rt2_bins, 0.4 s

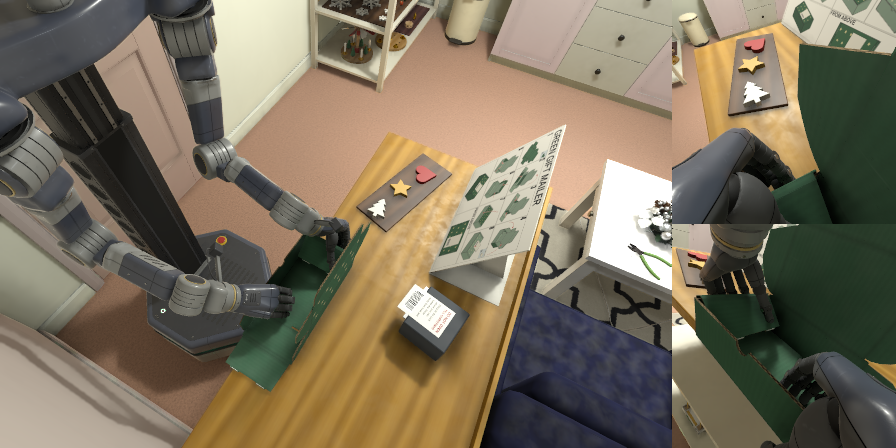R 434 -78 16, 1 34 -94, 90 42 16, 57, tips 15 10 124, 21 83 125, 4 82 126, -12 81 121, -28 87 109. L 532 105 38, 41 -23 -88, -11 -97 20, 45, tips 18 7 124, 21 -52 125, 4 -54 125, -13 -70 121, -28 -84 110. Base. Camera 721 -342 933, -23 49 -84, 88 48 3

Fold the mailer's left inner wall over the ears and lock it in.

0 128 127 128 130 126 128 106 128 128 128 128 128 128 128 129 127 128 129 127 128 128 128 128 129 128 140 125 128 193 129 121 128 128 132 127 128 128 127 128 144 128 128 148 128 128 128 128
